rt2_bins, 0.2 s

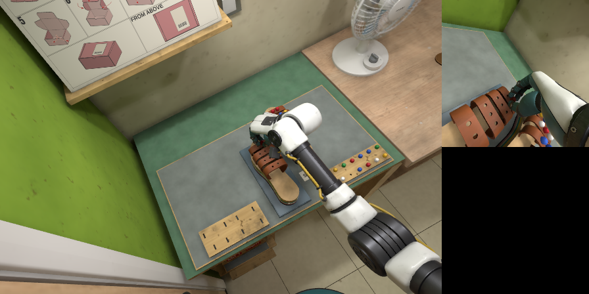R 687 -230 116, 6 2 -100, 95 32 6, 5, tips 16 36 124, 24 55 126, 6 56 125, -10 43 57, -21 41 52. Base. Camera 338 22 896, 47 -16 -87, -58 -79 -17

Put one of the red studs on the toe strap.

0 127 128 128 128 128 128 255 127 129 127 128 128 128 128 128 128 128 128 128 128 128 128 128 128 128
